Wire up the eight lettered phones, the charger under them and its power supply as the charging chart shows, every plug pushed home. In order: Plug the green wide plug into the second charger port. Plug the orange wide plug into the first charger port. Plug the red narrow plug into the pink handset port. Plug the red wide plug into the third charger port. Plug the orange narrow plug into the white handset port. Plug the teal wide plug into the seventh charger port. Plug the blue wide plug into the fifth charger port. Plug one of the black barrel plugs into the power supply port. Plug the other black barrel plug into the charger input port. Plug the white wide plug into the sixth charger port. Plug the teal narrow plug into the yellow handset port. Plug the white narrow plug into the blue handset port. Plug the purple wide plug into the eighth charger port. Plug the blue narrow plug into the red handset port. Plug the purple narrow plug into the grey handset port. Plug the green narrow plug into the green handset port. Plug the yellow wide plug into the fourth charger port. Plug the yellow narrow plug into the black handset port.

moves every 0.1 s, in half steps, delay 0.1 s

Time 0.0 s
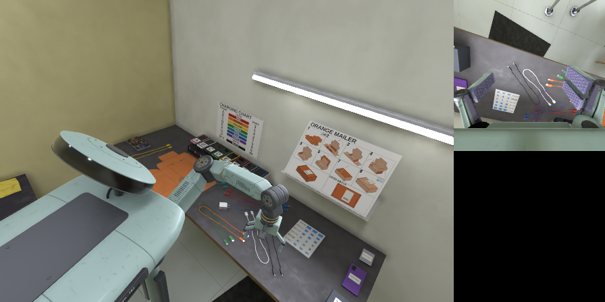C533 R551693389500600500410500544120e491657452

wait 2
R498502495497498501500
R492504486493496502500e494500504
R488506481489496502500e489498507
R482508474483494505500e486498508
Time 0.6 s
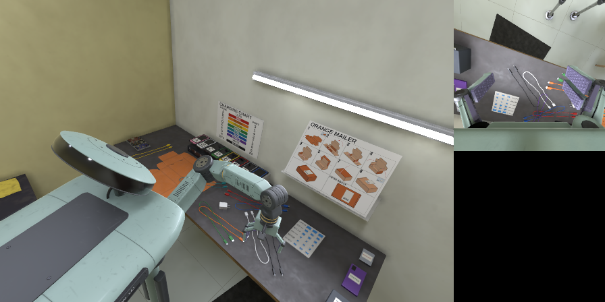C533 R550694387499600495409501542120e490656453

R477510464478490507500e483500511
R473508456473486509500e478498513
R467504450469482510500e473498516
R461502443465478515500e470500519
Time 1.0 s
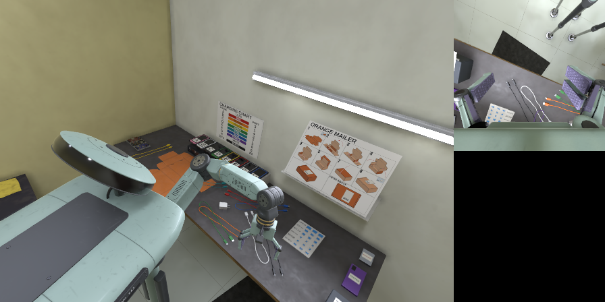C533 R544696377494597476405502532120e486656456

R459496436461474520500e468500518
R459488432456468522500e463500519
R458478429454462528500e456500520
R462468431452456533500e455500520
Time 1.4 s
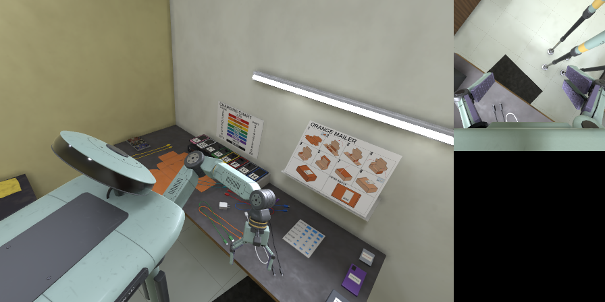C533 R535694363489583446401492509120e478655459

R471460434450450539500e452502521
R481450440447446545500e449502522
R495444449445440550500e446502519
R511444464445434557500e443502517
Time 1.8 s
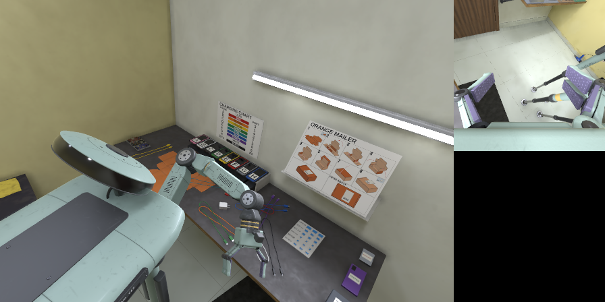C533 R531684349495554416412458478120e467654463

R527448480445428563500e439504516
R542458501446426567500e438504513
R557474525445422574500e436502511
R568494548446418578500e437502509
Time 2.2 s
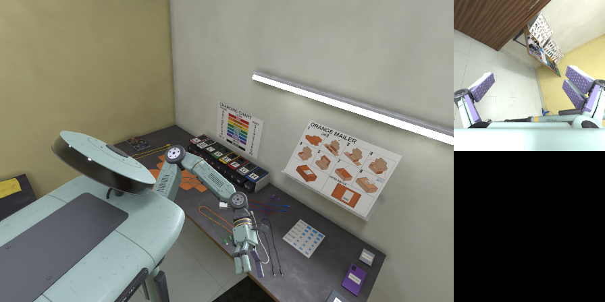C533 R539675349528523407463413468120e454653465

R583494554445424574500e469514510
R599484549442428570500e507528511
R605488549441434568500
R595506554441436568500
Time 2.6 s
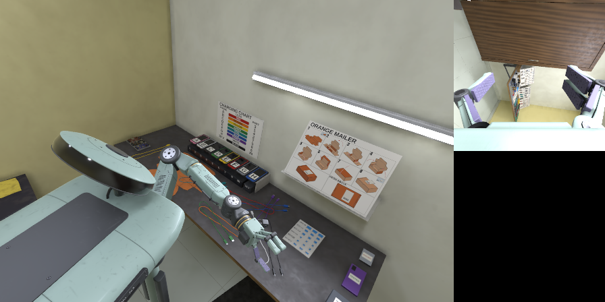C533 R559673360565513425525403505120e453657467

R579530559444438571500e539538510
R560554556447440574500e540536508
R539572550452444574500e542536502
R518586543458446574500e539534504
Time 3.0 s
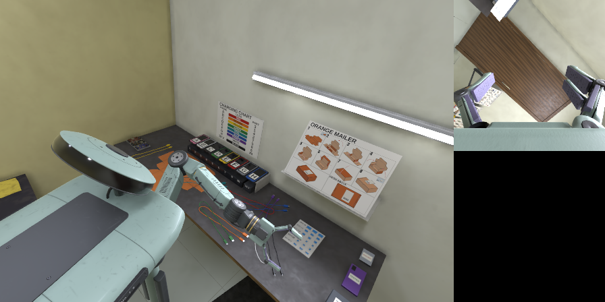C533 R573684372582529451556440558120e461665469

R499596538464448574500e540532500
R486600538482456568500e537524497
R477596540502468558500e537516492
R466590541514476556500e537512492
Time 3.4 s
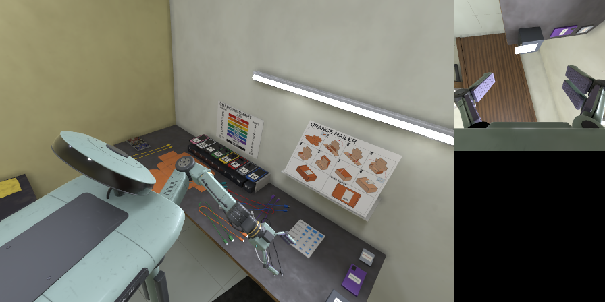C533 R570705380572563470552479583120e469671468

R455580535517482553500e535508492
R445570529517488553500e533508491
R440560523516492549500e531508490
R437550522515494546500e529508489
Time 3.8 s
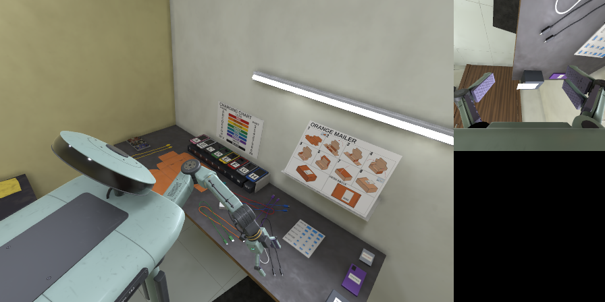C533 R559720387545588485550489586120e475674467

R438538518514498543500e527506491
R443528517513500539500e525504490
R448520513513502535500e524508492
R454514511510502531500e520504492
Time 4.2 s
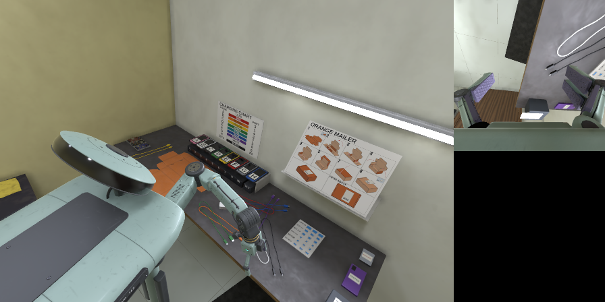C533 R546727391518598494551495586120e480676466

R461508509507504526500e518504492
R468504507508504520500e515504493
R476502506505502515500e510502495
R483502505505502510500e508500496
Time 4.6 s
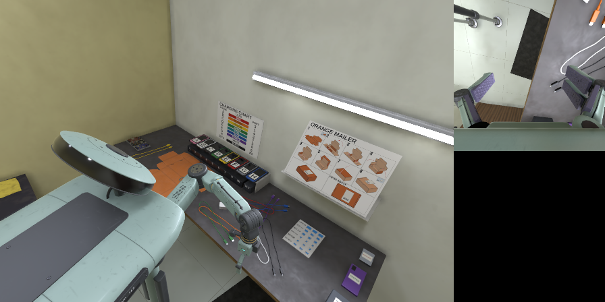C533 R539728393503600499553499585120e482677465

hold
R498500499501500503500
hold
hold
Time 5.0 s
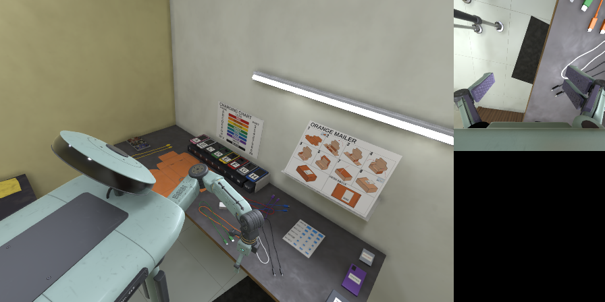C533 R538728393500600500554500584120e483677464

hold
B502502499
B506507496
B511513491
B517518487
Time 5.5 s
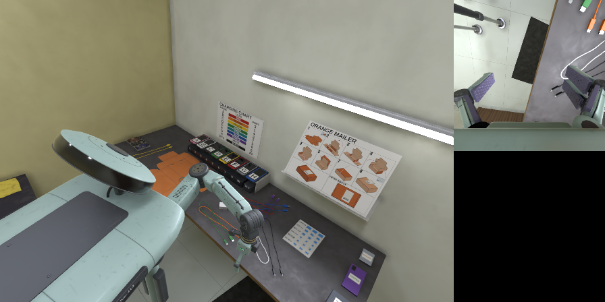C533 R537728394500600500555500584120e483677467

B522523484
B526527482
B529531479
B533535476
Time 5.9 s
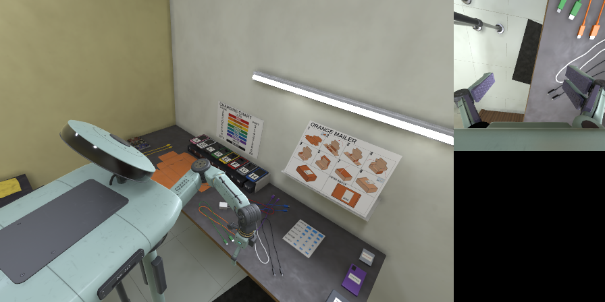C533 R535728403500600500559500581120e485677478

B536537474
B538539473
B538540472
B538541472
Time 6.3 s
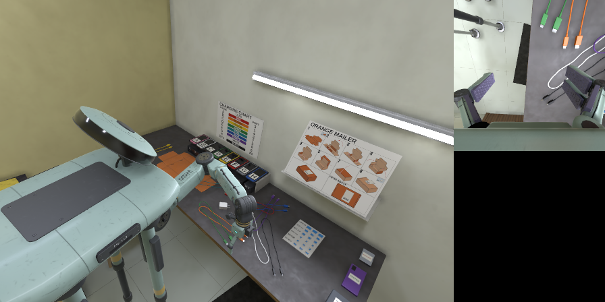C533 R532728415500600500566500575120e489677494

B539541472
B538539473
B537538473
B533535476
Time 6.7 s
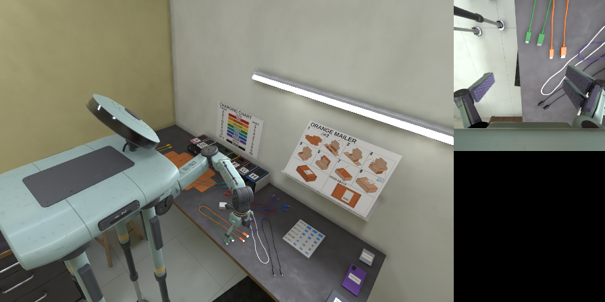C533 R531728429500600500572500570120e495677511

B530532478
B527528480
B523524483
B518520487
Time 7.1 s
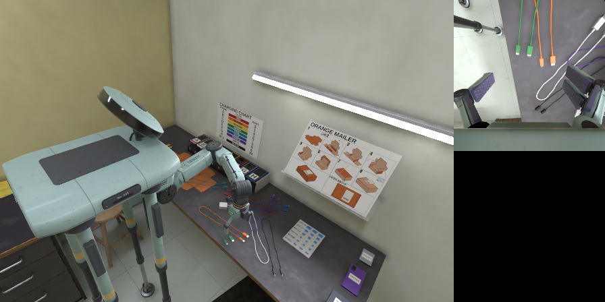C533 R531728438500600500576500565120e500677522

B514515490
B509510493
hold
hold
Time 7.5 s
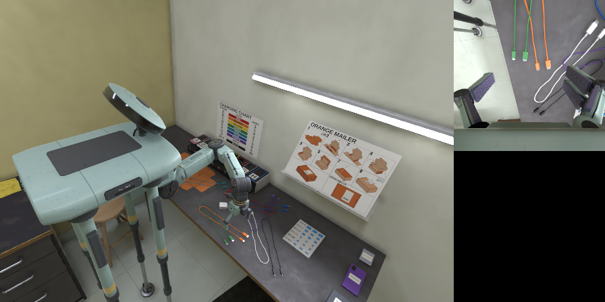C533 R531729442500600500577500563120e501677526

hold
hold
hold
hold
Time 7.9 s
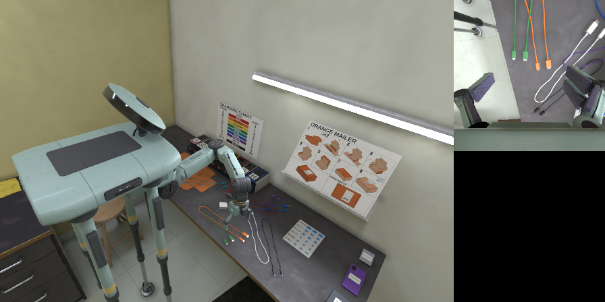C533 R531728441500600500577500563120e501677526

R499510497500500500460
R498522495500500500460
R496540492500500500460
R495550490500500500460
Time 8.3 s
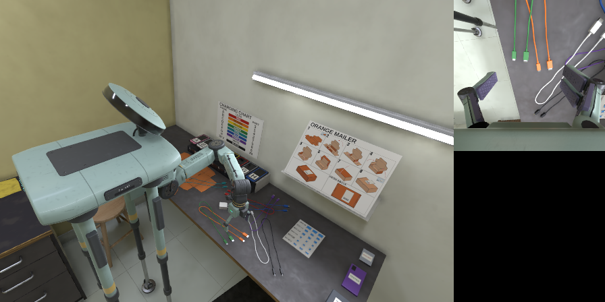C533 R530733440500600500577500563105e502679526

R495544490500500500460
R496534492500502500460
R498522495498502499460
R497516497498500499460
